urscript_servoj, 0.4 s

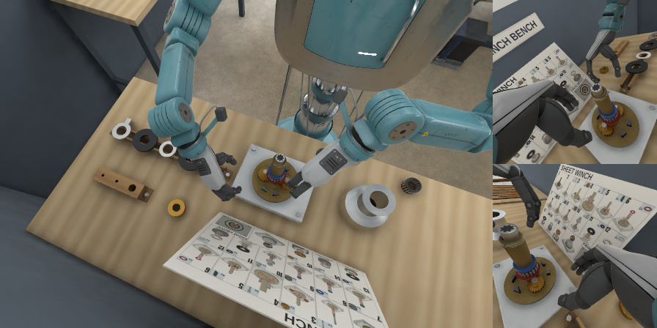R joints 37 30 -35 83 66 -72 7, 479 -148 123, -37 32 -87, 86 47 -20, 55, tips 15 12 125, 22 82 126, 5 82 126. L joints 41 22 -55 112 30 -78 45, 434 12 180, -8 -18 -98, -92 39 0, 56, tips 15 -11 124, 22 -82 126, 4 -83 125. Torso joints 438. Base. Camera 643 -20 725, -32 -17 -93, -39 92 -4
servoj([0.6442, 0.5206, -0.6095, 1.4548, 1.1463, -1.2500, 0.1194]) # right
rq_move(109) # right
set_thumb([0.015, 0.012, 0.125]) # right
set_index([0.022, 0.082, 0.126]) # right
set_middle([0.005, 0.082, 0.126]) # right
servoj([0.7147, 0.3925, -0.9562, 1.9520, 0.5190, -1.3529, 0.7846]) # left
rq_move(106) # left
set_thumb([0.015, -0.011, 0.124]) # left
set_index([0.022, -0.082, 0.126]) # left
set_middle([0.004, -0.083, 0.125]) # left
set_torso([0.438])
set_base([0.000, 0.000, 0.0000])

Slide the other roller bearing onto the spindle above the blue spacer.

set_thumb([0.015, 0.011, 0.125]) # right
servoj([0.6171, 0.7254, -0.9688, 2.1338, 0.7382, -1.1473, 0.4228]) # left
rq_move(105) # left
set_thumb([0.015, -0.012, 0.124]) # left
set_middle([0.004, -0.082, 0.125]) # left
set_base([0.000, 0.000, -0.0001])
